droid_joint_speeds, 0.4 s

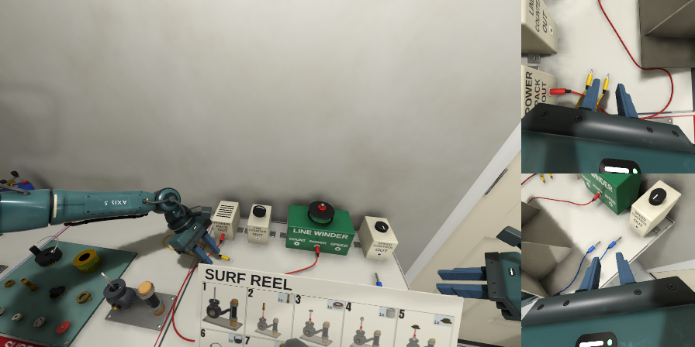R joints -12 103 -18 112 -41 32 -73, 396 -348 158, 34 55 -76, 85 -53 0, 28. L joints 81 54 -110 91 -60 53 -83, 437 205 68, -11 -52 -84, -98 21 0, 30. Torso joints 445. Base. Camera 117 13 592, 82 12 -56, 15 -99 0

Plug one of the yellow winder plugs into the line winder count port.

[-0.01, 0.00, 0.01, 0.00, 0.00, 0.00, 0.00, 0.74, -0.02, -0.02, 0.00, -0.03, 0.00, 0.00, -0.03, 0.73, 0.000, 0.000, 0.000, 0.000]
